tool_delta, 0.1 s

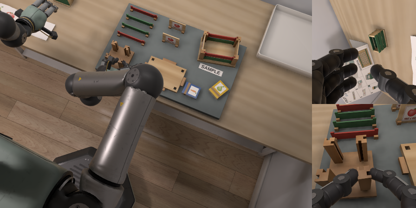R -145 1136 510, 33 56 76, 92 0 -40, 11, tips 0 -15 143, 23 86 141, 0 14 145, -23 86 141. L -399 999 651, 15 63 76, -59 68 -44, 17, tips 0 18 145, 23 -17 146, 0 -17 146, -23 -17 146. Base. Camera 1235, 0 96 29, 100 0 0

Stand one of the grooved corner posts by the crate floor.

R500499500500500500489t500524488i500497501m500465479r500497501 L500500500500500500501t500500500i500500500m500500500r500500500 B500500500
